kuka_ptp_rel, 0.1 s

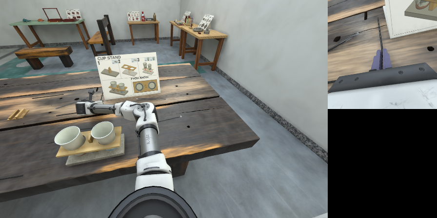R joints 8 84 -98 73 31 -64 -96, 962 293 15, 83 1 -56, 1 -100 0, 5. Torso joints 540. Base. Camera 250 -18 557, 71 -15 -68, -21 -98 0

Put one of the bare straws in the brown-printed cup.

PTP_REL {A1 0.04, A2 0.23, A3 0.17, A4 0.09, A5 0.25, A6 -0.13, A7 -0.21}
GRIP(0.0)
